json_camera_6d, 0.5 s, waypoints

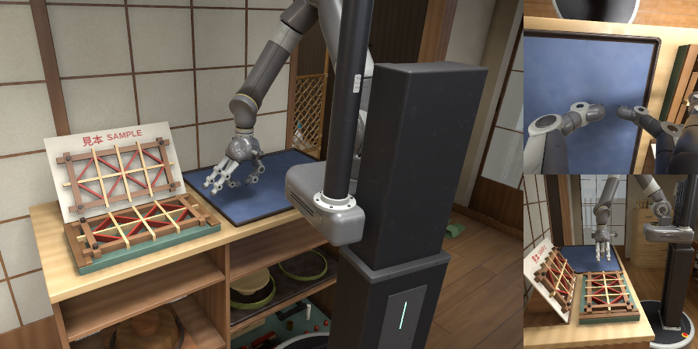R -67 36 1277, -6 92 39, -83 17 -53, 17, tips 0 -21 158, 30 124 157, 0 19 160, -30 123 159. Base. Camera 1432, 3 -91 -41
{"arm": {"position": [-0.067, 0.036, 1.277], "rotation": [0.558, 0.352, -0.751, -0.828, 0.171, -0.535], "gripper": 0.017, "thumb": [0.000, -0.021, 0.158], "index": [0.030, 0.124, 0.157], "middle": [0.000, 0.019, 0.160], "ring": [-0.030, 0.123, 0.159]}, "base": [0.000, 0.000, 0.000]}

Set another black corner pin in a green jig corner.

{"arm": {"position": [0.113, 0.005, 1.356], "rotation": [0.557, 0.349, -0.754, -0.829, 0.176, -0.531], "gripper": 0.017, "thumb": [0.000, -0.021, 0.158], "index": [0.030, 0.124, 0.157], "middle": [0.000, 0.019, 0.160], "ring": [-0.030, 0.125, 0.157]}, "base": [0.000, 0.000, 0.000]}
